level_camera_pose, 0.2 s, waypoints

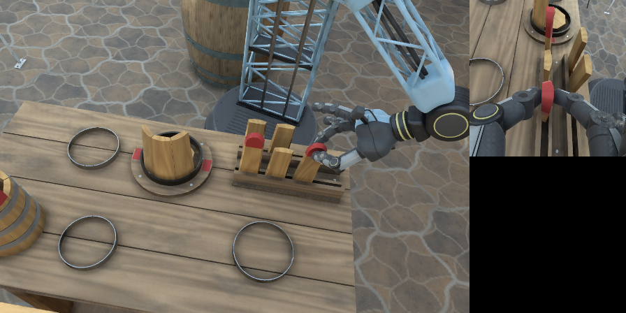R 252 661 507, -69 70 18, 16 -10 98, 8, tips 0 -18 175, 30 108 170, 0 14 177, -30 106 171. Base. Camera 1630, 6 81 58, 100 -7 0
R563665377431570518516490598008t500500500i500500500m500500500r500500500 B500500500

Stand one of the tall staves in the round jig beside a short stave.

R563662377431570519517490598000t500518492i500492505m500471486r500494503 B499500500
